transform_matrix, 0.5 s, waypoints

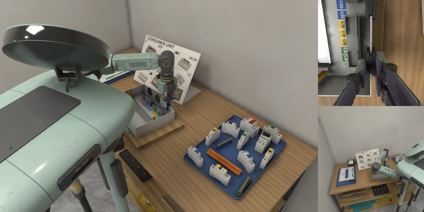R 617 -48 97, 0 0 -100, 89 -45 0, 13. Base. Camera -183 -508 829, 65 42 -63, 51 -86 -4
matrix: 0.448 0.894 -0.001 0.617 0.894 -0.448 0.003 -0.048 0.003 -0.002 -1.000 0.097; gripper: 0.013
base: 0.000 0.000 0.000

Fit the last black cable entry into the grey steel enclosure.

matrix: 0.448 0.894 -0.002 0.617 0.894 -0.448 0.000 -0.048 -0.001 -0.002 -1.000 0.091; gripper: 0.007
